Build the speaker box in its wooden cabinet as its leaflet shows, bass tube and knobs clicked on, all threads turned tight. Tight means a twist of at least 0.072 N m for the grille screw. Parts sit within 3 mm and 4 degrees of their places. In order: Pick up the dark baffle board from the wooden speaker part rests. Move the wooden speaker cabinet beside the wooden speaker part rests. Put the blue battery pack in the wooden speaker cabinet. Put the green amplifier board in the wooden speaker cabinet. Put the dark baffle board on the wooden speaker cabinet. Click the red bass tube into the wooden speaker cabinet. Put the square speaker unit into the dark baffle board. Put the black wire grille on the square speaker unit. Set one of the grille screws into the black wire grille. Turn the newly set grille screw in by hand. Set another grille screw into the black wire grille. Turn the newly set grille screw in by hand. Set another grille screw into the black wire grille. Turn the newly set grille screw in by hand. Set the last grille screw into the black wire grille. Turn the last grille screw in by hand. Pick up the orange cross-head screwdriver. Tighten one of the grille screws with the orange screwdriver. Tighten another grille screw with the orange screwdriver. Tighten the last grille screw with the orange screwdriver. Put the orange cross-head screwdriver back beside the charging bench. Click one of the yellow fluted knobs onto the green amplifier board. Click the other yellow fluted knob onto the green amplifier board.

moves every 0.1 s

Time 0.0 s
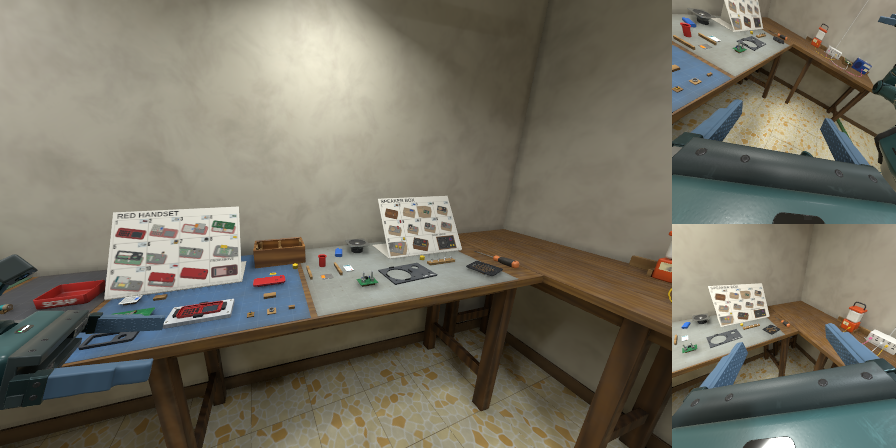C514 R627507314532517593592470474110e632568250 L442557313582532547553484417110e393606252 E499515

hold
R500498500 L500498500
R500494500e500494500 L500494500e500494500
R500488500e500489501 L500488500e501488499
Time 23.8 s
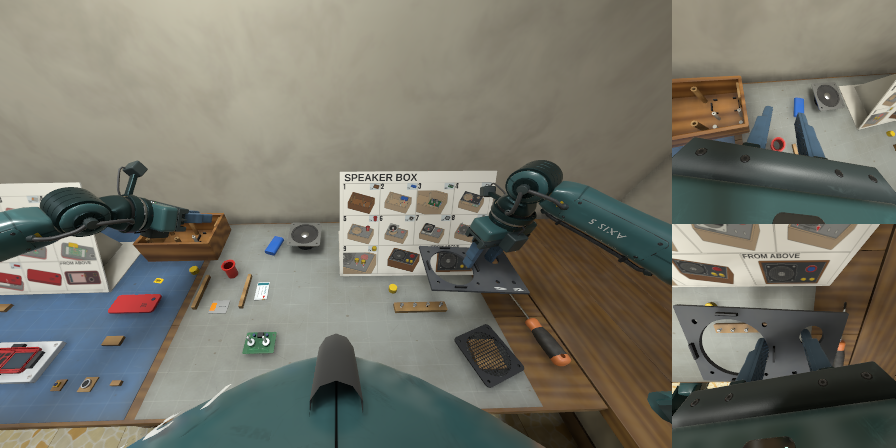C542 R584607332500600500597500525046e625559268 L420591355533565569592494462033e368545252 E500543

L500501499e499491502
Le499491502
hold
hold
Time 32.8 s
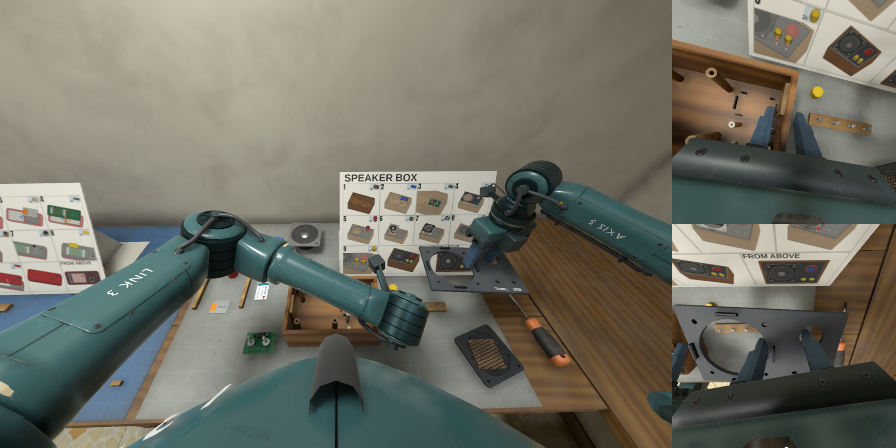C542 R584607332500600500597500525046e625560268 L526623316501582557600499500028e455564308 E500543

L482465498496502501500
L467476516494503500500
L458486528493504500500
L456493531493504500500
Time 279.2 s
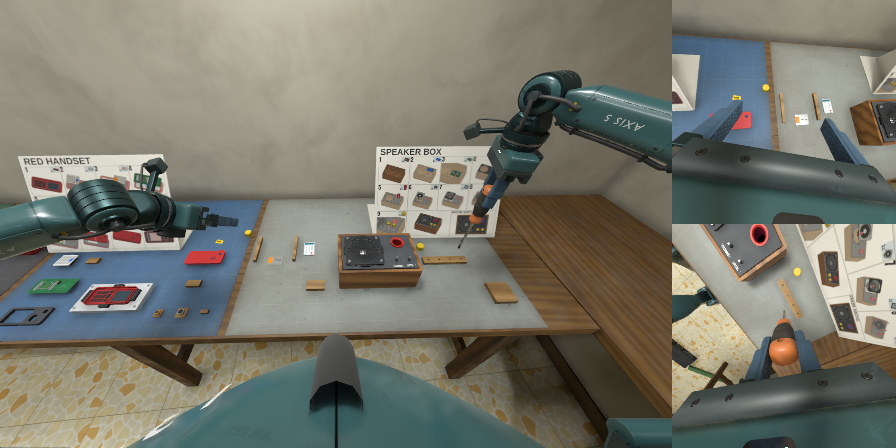C542 R584577353500600500525500597031e617530284 L428590353519571568597499474110e369542258 E500543

R449485491
R448486492e484490515
R448488492e482488515
R447490491
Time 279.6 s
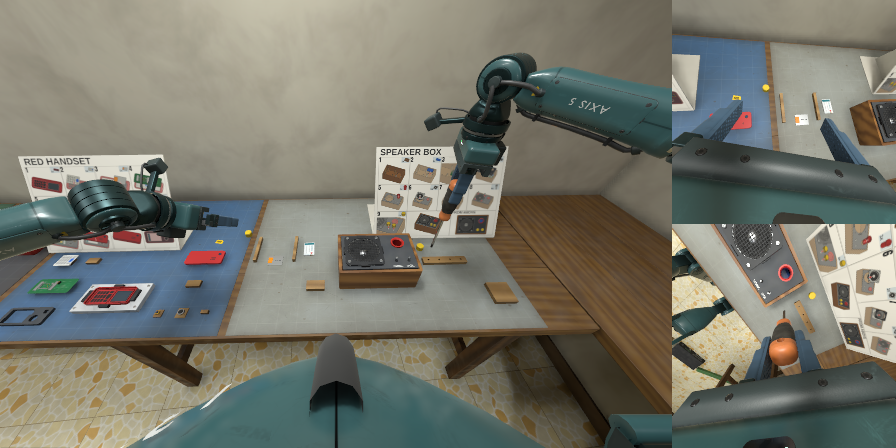C542 R562572349501600500525500597031e611526290 L428590353519571568597499474110e369542258 E500543

R447492491
R447494491
R448498491
R450503491
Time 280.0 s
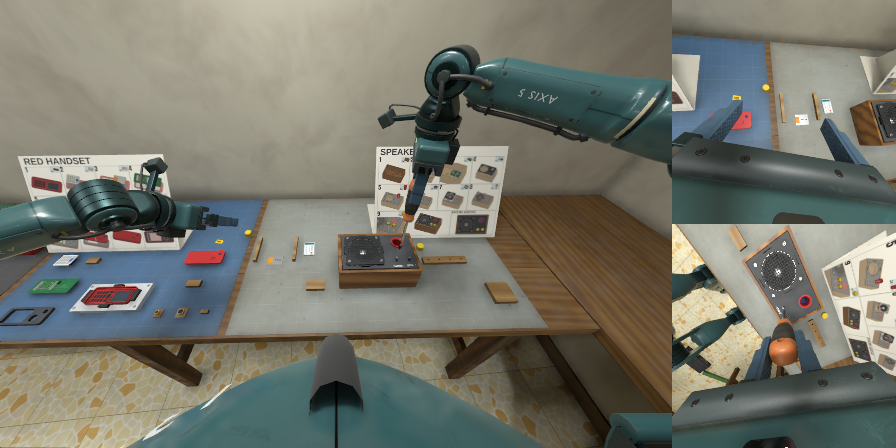C542 R539570345500600500525500597031e600523297 L428590353519571568597499474110e369542258 E500543

R460510493
R474515496
R487511498
hold
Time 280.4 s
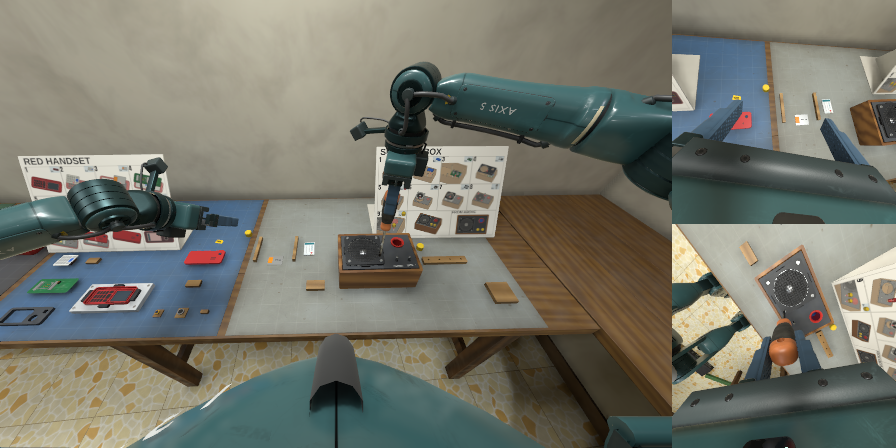C542 R529575344500600500525500597031e593525302 L428590353519571568597499474110e369542258 E500543

R500500500
hold
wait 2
R503504500
R505508499
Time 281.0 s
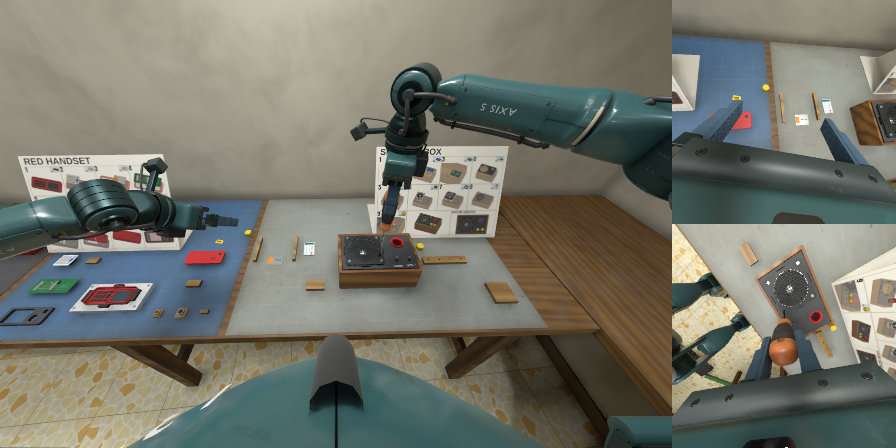C542 R530575344500600500525500597031e594525302 L428590353519571568597499474110e369542258 E500543

R504508499
R502505500
R502506499
R502507499
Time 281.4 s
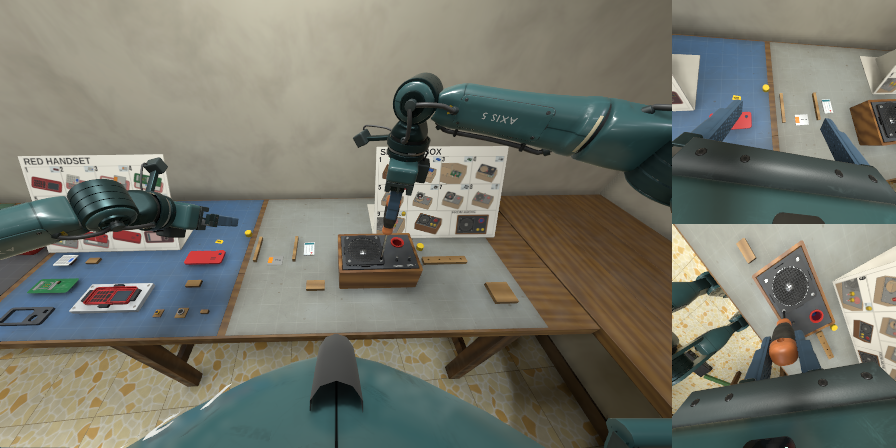C542 R531578343500600500525500597031e595527301 L428590353519571568597499474110e369542258 E500543

hold
R501506500
R501506500499500499500
hold
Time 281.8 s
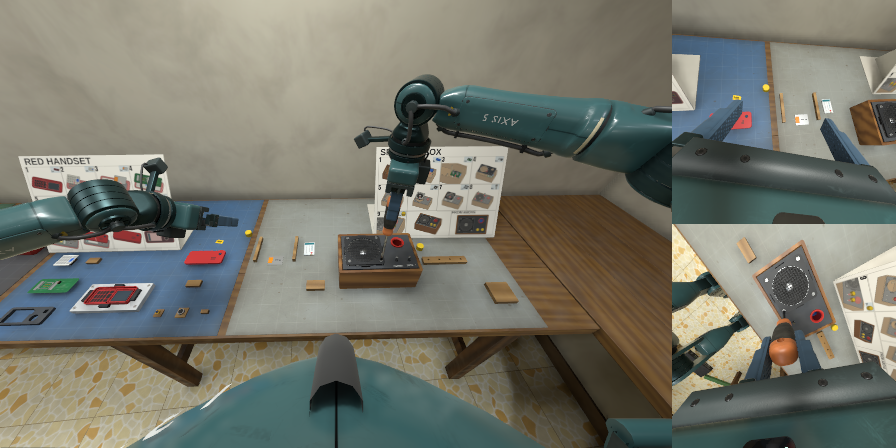C542 R531578344500600500525500597031e595527302 L428590353519571568597499474110e369542258 E500543

hold
R501505500499521499500e499496500
R501504501499542499500
R502504501499551499500
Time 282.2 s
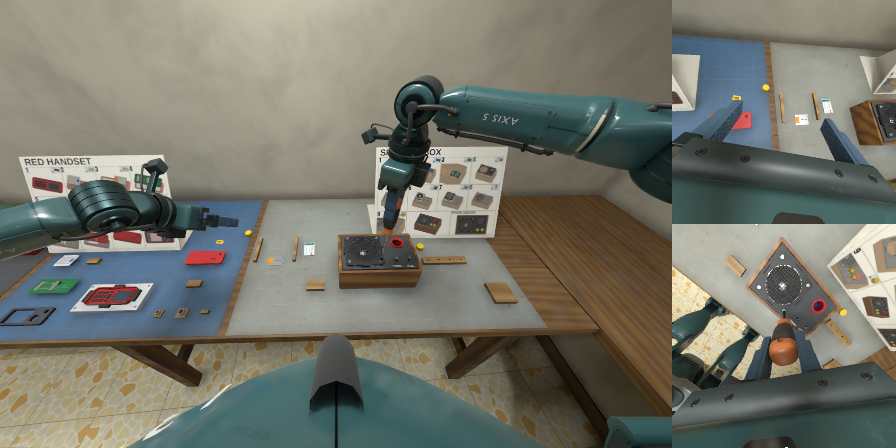C542 R531579344500600500560500580031e595526301 L428590353519571568597499474110e369542258 E500543

R502503501499549499500
R501503501499532499500
hold
hold
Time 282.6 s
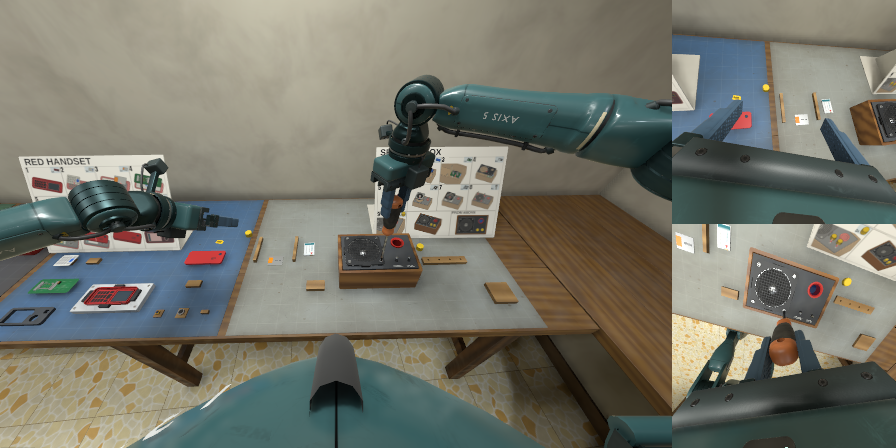C542 R532579344500600500585500553031e595525301 L428590353519571568597499474110e369542258 E500543

R501503500
R501503500500504499500
R501503500499523499500
R502503500499539499500
R502503500499530499500
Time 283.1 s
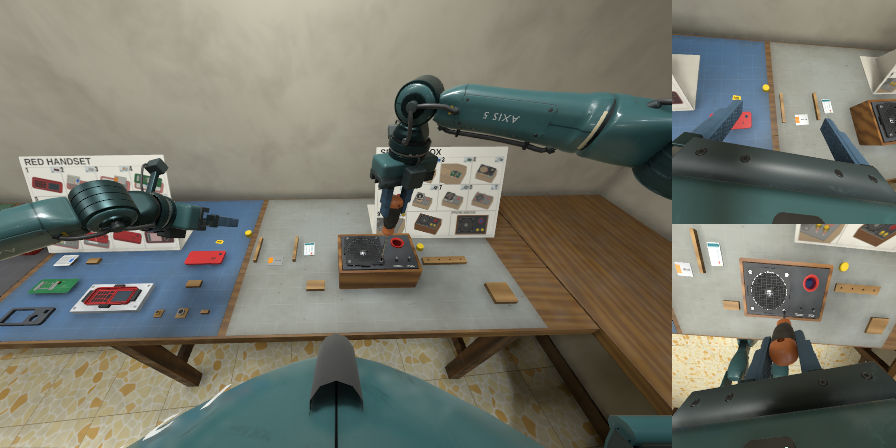C542 R532579344500600500597500526031e595524301 L428590353519571568597499474110e369542258 E500543

R501503500499513499500
hold
hold
R501502499499521499500
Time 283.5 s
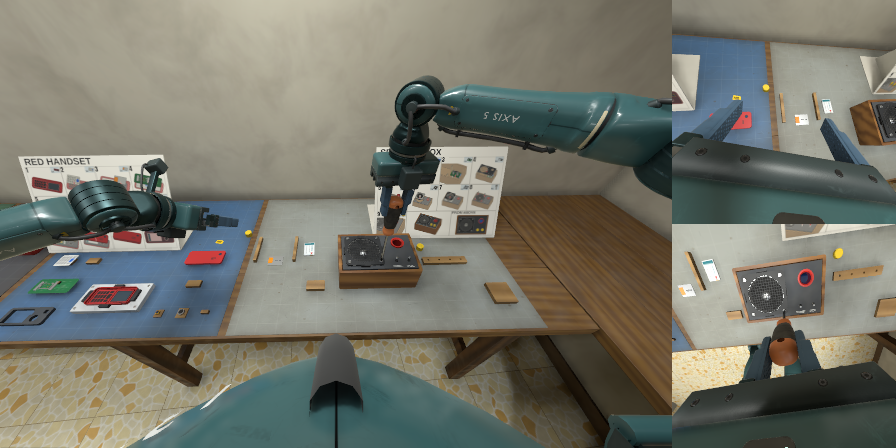C542 R532579344500600500599500515031e595524301 L428590353519571568597499474110e369542258 E500543

R502502499499542499500
R502503499499552499500e500493498
R502503498499549499500
R501503499499531499500
